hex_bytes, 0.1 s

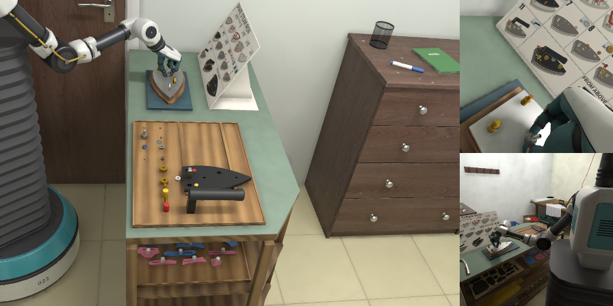R -117 923 1647, 0 100 0, 87 0 49, 3, tips 16 33 124, 16 58 125, 6 45 62, -10 43 56, -22 42 51. Base. Camera 979, 8 61 79, 99 -13 0

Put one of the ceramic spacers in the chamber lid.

800800800800800800FD27FF7A681A7F385A81A800800800800800800800800800800800800
